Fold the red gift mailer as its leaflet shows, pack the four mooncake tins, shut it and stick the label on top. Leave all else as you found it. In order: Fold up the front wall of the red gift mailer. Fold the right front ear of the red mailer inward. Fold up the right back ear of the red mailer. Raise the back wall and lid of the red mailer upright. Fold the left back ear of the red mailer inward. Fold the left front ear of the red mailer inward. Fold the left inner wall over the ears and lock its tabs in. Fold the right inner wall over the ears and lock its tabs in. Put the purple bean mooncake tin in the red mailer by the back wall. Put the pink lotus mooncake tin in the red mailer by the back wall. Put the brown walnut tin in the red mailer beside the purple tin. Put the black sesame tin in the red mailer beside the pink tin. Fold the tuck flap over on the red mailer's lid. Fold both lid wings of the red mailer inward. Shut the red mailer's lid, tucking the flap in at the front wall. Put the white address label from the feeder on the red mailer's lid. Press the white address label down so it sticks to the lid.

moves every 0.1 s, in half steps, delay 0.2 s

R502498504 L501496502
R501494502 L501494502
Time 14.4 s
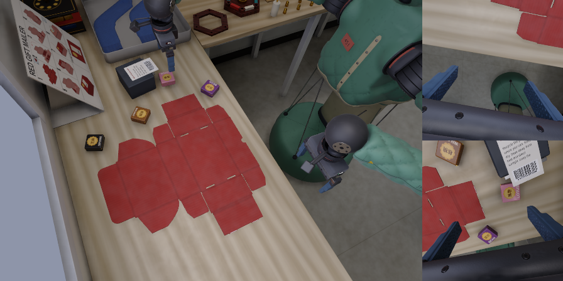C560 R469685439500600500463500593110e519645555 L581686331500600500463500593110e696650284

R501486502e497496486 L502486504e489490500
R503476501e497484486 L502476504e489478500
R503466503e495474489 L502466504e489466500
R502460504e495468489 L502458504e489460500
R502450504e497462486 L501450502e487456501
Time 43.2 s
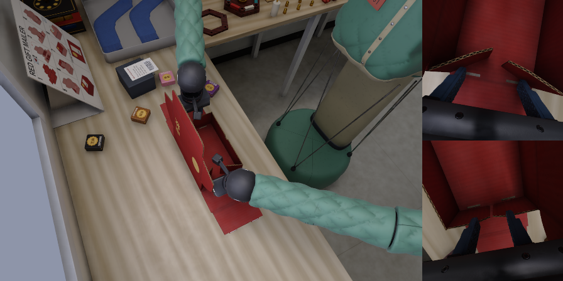C560 R493712392499600500410499457044e496621514 L517724342481589542590499543090e641636279

L505494491
L524490449500500500486
L538490419492500497500e538488482
L543492411486500493460e531480485
L535494417478500489460e514474492
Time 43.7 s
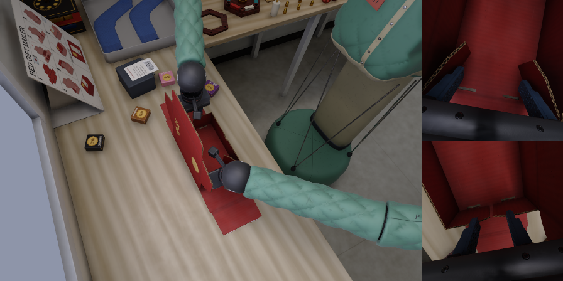C560 R493712392499600499410499457044e496621514 L516724344480588542590500543090e640637279

L526500427474498485470e489470500
L520502433472498484500
L519500432470498484500
L519498432470498484500
L521500431471498482500e471476510
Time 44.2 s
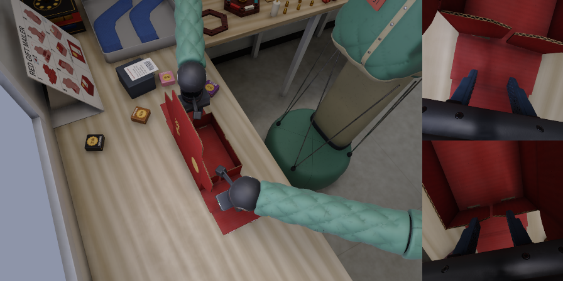C560 R493712392499600499410499457044e496622515 L524724323490596525590498544048e645628276

L521498431471500482500e468476511
L520498433472500484500e470478510
Re500518485 L520498433472498484500
L519496436472498485500e474490511
L511492459481500490500
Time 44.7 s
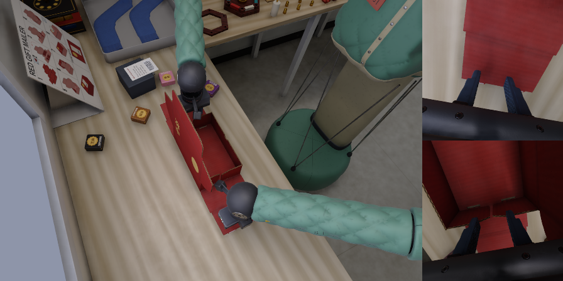C560 R493712392499600499410499457044e496622514 L530724304504600499589496545040e641621277

hold
hold
hold
hold
L501498502
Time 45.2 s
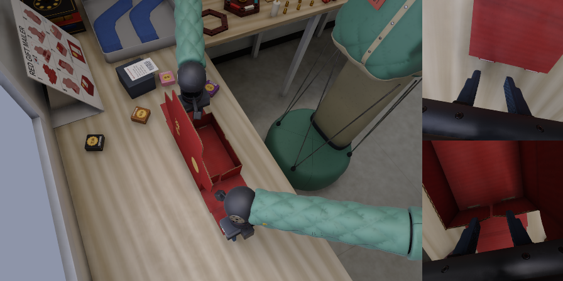C560 R493712392499600499410499457044e496621514 L532724295512598486589496546040e639618278

hold
L502496504
L502496504
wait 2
L500514506500502500500
L501530508500506500500
L501528508502510499500
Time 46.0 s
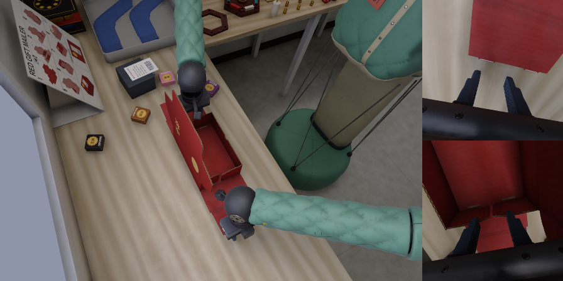C560 R493712392499600499410499457044e496621514 L533724295511598486589496546040e640618278

L499516507501510497500
L495504513499508498500
L491504521500504500500
L491502521497502510500
L495498515494502518500
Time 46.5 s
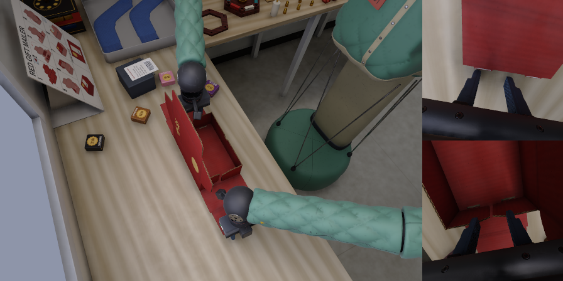C560 R493712392499600499410499457044e496621514 L532729297511598485591496540040e638621279

R506526504501500497500 L496492512489504531500e528496489
L496488512487502538500e538496487
Re501524487 L497490514492492529500e522504491
L497490519497484514500
L496476521504490505500
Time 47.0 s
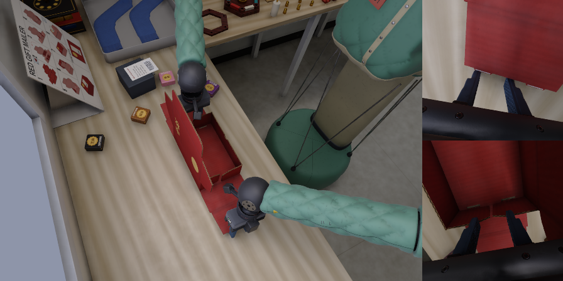C560 R493712392499600500410499457044e496620514 L532727298490596475589520540040e644619276

L491456525510496503500
L495440524516484508500
L497432525524464516505
L498428527534444521500e536496487
L495430530541430522511e535500490
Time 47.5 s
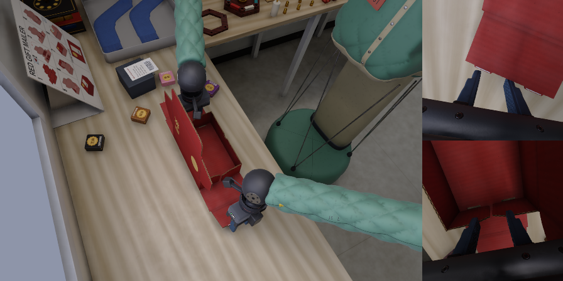C560 R493712393499600500410499457044e496621514 L531718301487597480581522554039e648617275

L493436540546418522500e531510492
L490448549551408520513e527518493
L486462562556404516500
L484476571558406511512
L485492580561408507500
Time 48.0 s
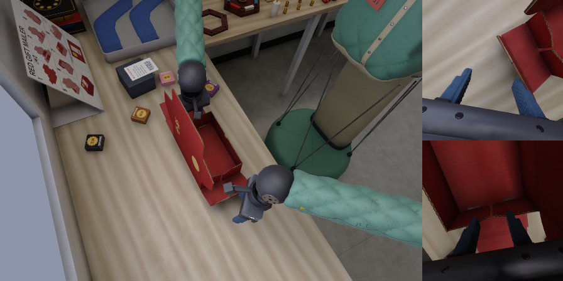C560 R493712392499600500410499457044e496621514 L529703311474596505521501598068e659617272

L486506581560420504507e501540502
L478520574550452506500e487540505
L473528565538482508500
L481522538518498508500
L493510514506500504500
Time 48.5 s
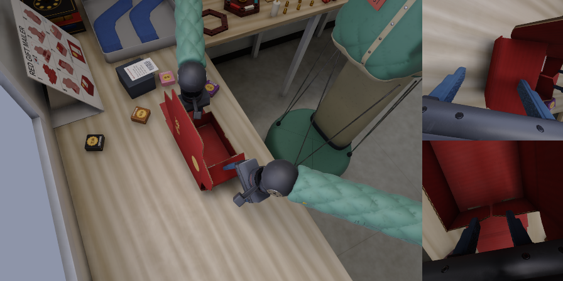C560 R493712392499600500410499457044e496621514 L524703330457586529462453580087e663626271

R505526502
hold
L499500507498500501497
L487506536506500504497
L473514565511498506487
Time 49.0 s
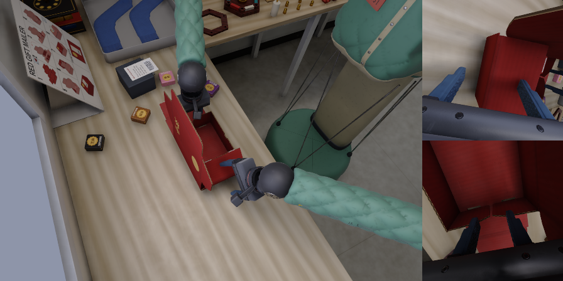C560 R493712392499600500410499457044e496621514 L522705334455582535463447576087e662630272

L469524567499498498500
L474530552479500491494e417492523
L484528530465500488500e418474523
L496528512458498487491
L503534501452496489500
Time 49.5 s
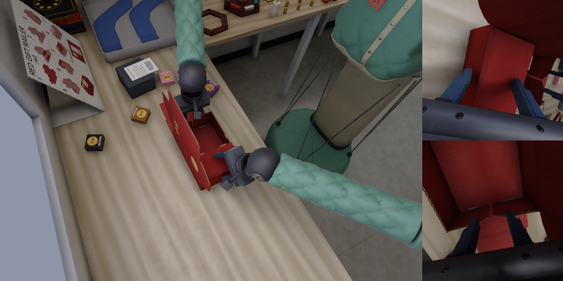C560 R493712392499600499409499457045e496621514 L516710346455584530461451578067e652632275

L503538501449496493490
L502538495448496495500
L500540494456498499490e438500528
L500536489461500501492
L499532492470502501497
